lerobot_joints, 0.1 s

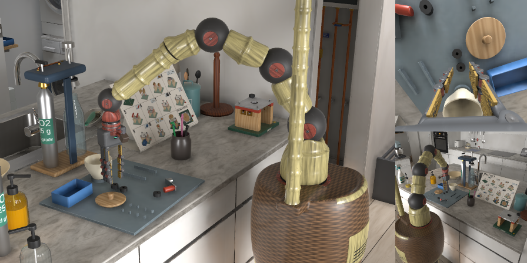R joints -30 28 27 74 0 50 41, 608 331 65, 0 0 -100, 20 98 0, 41. Torso joints 254. Base. Camera -794 1714 990, 56 -75 -36, -80 -60 0
{"j1.pos": -29.8, "j2.pos": 28.2, "j3.pos": 26.8, "j4.pos": 74.3, "j5.pos": -0.1, "j6.pos": 50.4, "j7.pos": 41.1, "grip.pos": 31, "t1.pos": 253.8, "forward.pos": 0.0, "left.pos": 0.0, "turn_left.pos": 0.0}

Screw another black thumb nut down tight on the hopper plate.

{"j1.pos": -29.6, "j2.pos": 28.2, "j3.pos": 26.8, "j4.pos": 74.4, "j5.pos": -0.1, "j6.pos": 50.3, "j7.pos": 40.9, "grip.pos": 31, "t1.pos": 253.8, "forward.pos": 0.0, "left.pos": 0.0, "turn_left.pos": 0.0}
